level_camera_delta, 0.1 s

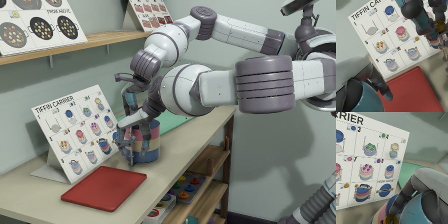R -136 436 1335, 0 100 -1, -37 1 93, 15, tips 21 33 153, 23 83 154, 9 54 84. L -114 500 1164, -1 100 -1, 97 0 -24, 28, tips 21 -25 153, 22 -91 155, 9 -54 93. Base. Camera 635, 0 29 96, 100 -1 0

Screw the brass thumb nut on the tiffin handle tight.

R500499502500457500500t500500500i500500500m500500500 L500500500500500500501t500500500i500500500m500500500 B500500500
